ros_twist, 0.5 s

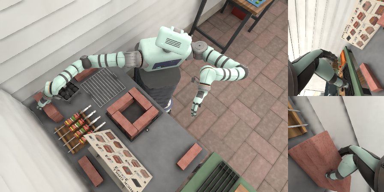R 227 -835 126, -27 -15 -95, 51 -86 -1, 51, tips 13 9 105, 20 72 106, 6 72 105. L 541 31 351, 51 5 -86, -61 73 -32, 72, tips 13 3 105, 20 -82 105, 6 -82 105. Base. Camera 812 -388 1295, -40 15 -91, 23 97 6

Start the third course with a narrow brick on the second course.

right_twist: {linear: {x: 0.056, y: 0.126, z: 0.068}, angular: {x: -0.01, y: 0.00, z: 0.35}}
right_gripper: {position: 0.036}
right_thumb: {thumb_x: 0.000, thumb_y: 0.000, thumb_z: 0.000}
right_index: {index_x: 0.000, index_y: 0.000, index_z: 0.000}
right_middle: {middle_x: 0.000, middle_y: 0.000, middle_z: 0.000}
left_twist: {linear: {x: 0.000, y: 0.000, z: 0.000}, angular: {x: 0.00, y: 0.00, z: 0.00}}
left_gripper: {position: 0.072}
left_thumb: {thumb_x: 0.000, thumb_y: 0.000, thumb_z: 0.000}
left_index: {index_x: 0.000, index_y: 0.000, index_z: 0.000}
left_middle: {middle_x: 0.000, middle_y: 0.000, middle_z: 0.000}
cmd_vel: {linear: {x: 0.000, y: 0.000}, angular: {z: 0.000}}
